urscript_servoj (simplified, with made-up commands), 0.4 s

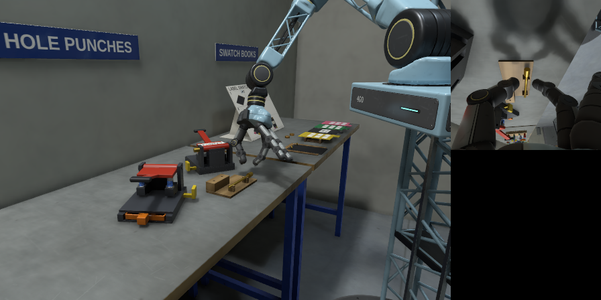R joints 86 56 49 131 -53 25 -140, 442 -232 79, 15 33 -93, -80 60 9, 25, tips 0 -25 176, 30 125 157, 0 23 178, -30 125 157. Torso joints 614. Base. Camera 589 745 378, -6 -96 -26, -100 7 -1
servoj([1.5002, 0.9711, 0.8611, 2.2843, -0.9205, 0.4413, -2.4371])
rq_move(213)
set_thumb([0.000, -0.025, 0.176])
set_index([0.030, 0.125, 0.157])
set_middle([0.000, 0.023, 0.178])
set_ring([-0.030, 0.125, 0.157])
set_torso([0.614])
set_base([0.000, 0.000, 0.0000])

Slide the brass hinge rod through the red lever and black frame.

servoj([1.4768, 0.9978, 0.8200, 2.2735, -0.9479, 0.4214, -2.4547])
rq_move(212)
set_middle([0.000, 0.024, 0.178])
set_base([0.000, 0.000, -0.0002])
